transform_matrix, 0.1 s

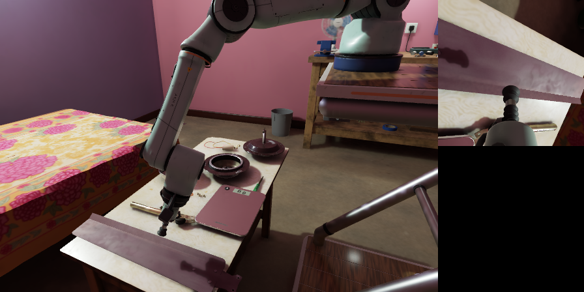R 678 436 61, 27 31 -91, 77 50 40, 0. Camera 321 824 525, 40 -82 -40, -91 -42 -3
matrix: -0.582 0.766 0.273 0.678 0.807 0.504 0.307 0.436 0.098 0.399 -0.912 0.061; gripper: 0.000

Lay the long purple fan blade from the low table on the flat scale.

matrix: -0.575 0.793 0.201 0.682 0.815 0.533 0.228 0.440 0.073 0.295 -0.953 0.054
